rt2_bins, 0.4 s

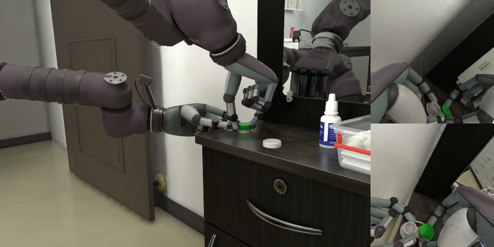R 711 -412 640, 10 10 -99, 85 -52 4, 12, tips 16 22 139, 14 60 140, 7 38 66, -9 36 58, -23 36 52. L 720 -376 634, -8 -99 -12, -100 8 0, 8, tips 15 -25 139, 14 -59 139, 7 -38 65, -9 -37 57, -23 -36 52. Camera 92 -680 789, 81 54 -21, 55 -84 -4

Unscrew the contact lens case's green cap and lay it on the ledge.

0 128 128 128 127 127 182 255 127 128 128 128 128 128 128 128 128 128 128 128 128 128 128 128 128 128 128 128 128 255 128 128 128 128 128 128 128 128 128 128 128 128 128 128 128
